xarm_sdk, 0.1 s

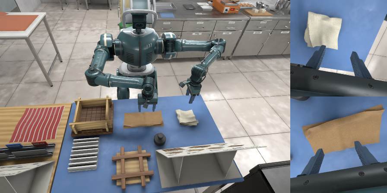R 455 11 101, 0 0 -100, -5 -100 0, 74. L 413 289 137, 0 0 -100, -100 4 0, 60. Base. Camera 1059 -108 862, -68 12 -72, 13 99 4
right.set_servo_cartesian([455.1, 11.3, 101.2, 179.9, 0.1, -3.0])
right.set_gripper_position(569)
left.set_servo_cartesian([413.3, 288.5, 136.9, -179.9, 0.1, -92.3])
left.set_gripper_position(465)
base.move(0.0, 0.0, 0.0)

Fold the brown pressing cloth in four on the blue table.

right.set_servo_cartesian([453.3, 5.3, 60.0, 179.9, 0.2, -3.0])
base.move(0.0, 0.2, 0.0)
